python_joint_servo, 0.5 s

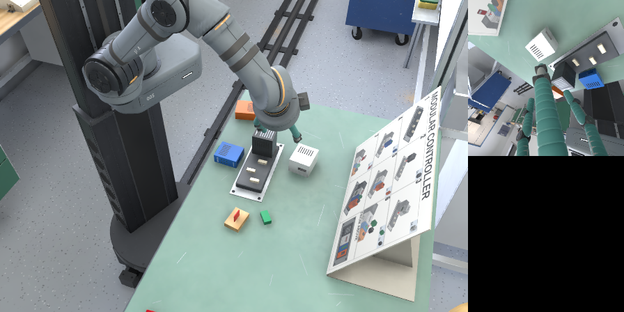R joints 45 -64 37 98 21 68 -46, 468 160 143, -25 49 -83, 29 -79 -55, 87. Torso joints 790. Camera 981 -504 934, -49 47 -74, 71 71 -3
arm.servo_j([0.785, -1.112, 0.641, 1.702, 0.370, 1.193, -0.811])
arm.gripper.move(0.087)
torso.move(0.790)

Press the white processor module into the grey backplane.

arm.servo_j([0.359, -1.100, 0.620, 1.618, -0.294, 1.098, 0.126])
